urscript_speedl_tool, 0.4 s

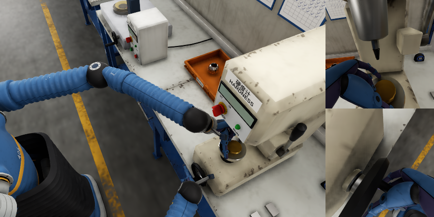R 109 1013 386, -12 48 87, 22 87 -45, 45, tips 15 -1 143, 15 84 142, 6 34 81, -9 31 71. L 279 806 417, 43 82 -38, -68 1 -74, 61, tips 15 11 144, 15 -94 142, 7 -35 80, -9 -31 70. Camera 1020, 0 80 60, 100 0 0

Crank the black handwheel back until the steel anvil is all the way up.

speedl(in_tool([0.000, 0.000, 0.000, 0.00, 0.00, 0.00]), a=5) # right
rq_move(157) # right
set_thumb([0.000, 0.000, 0.000]) # right
set_index([0.000, 0.000, 0.000]) # right
set_middle([0.000, 0.000, 0.000]) # right
set_ring([0.003, 0.002, 0.002]) # right
speedl(in_tool([-0.002, 0.000, -0.001, 0.00, 0.00, 0.00]), a=5) # left
rq_move(120) # left
set_thumb([0.000, 0.003, -0.001]) # left
set_index([0.000, 0.000, 0.000]) # left
set_middle([0.000, 0.000, 0.000]) # left
set_ring([0.000, 0.000, 0.000]) # left
